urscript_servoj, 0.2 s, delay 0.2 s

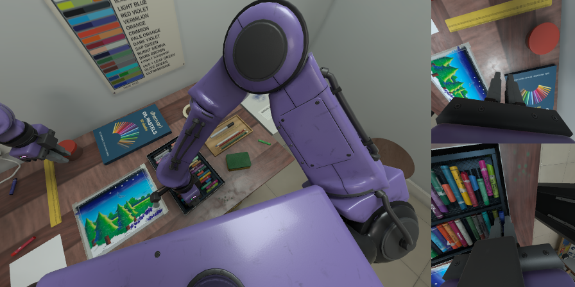R joints 131 -17 47 116 -22 -42 156, 236 24 31, -24 -9 -97, -89 -36 26, 9. L joints 109 77 69 104 -54 -104 -40, 474 404 143, 0 0 -100, 99 -15 1, 14. Torso joints 688. Base. Head -17 61. Camera 113 -19 636, 47 -14 -87, -29 -96 0
servoj([2.2799, -0.3007, 0.8240, 2.0320, -0.3812, -0.7337, 2.7206]) # right
rq_move(230) # right
servoj([1.8963, 1.3485, 1.2014, 1.8129, -0.9472, -1.8108, -0.7006]) # left
rq_move(216) # left
set_torso([0.688])
set_base([0.000, 0.000, 0.0000])
set_head([-0.2939, 1.0632])

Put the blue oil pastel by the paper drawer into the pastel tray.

rq_move(189) # right
set_base([0.000, 0.000, -0.0004])
set_head([-0.2926, 1.0622])
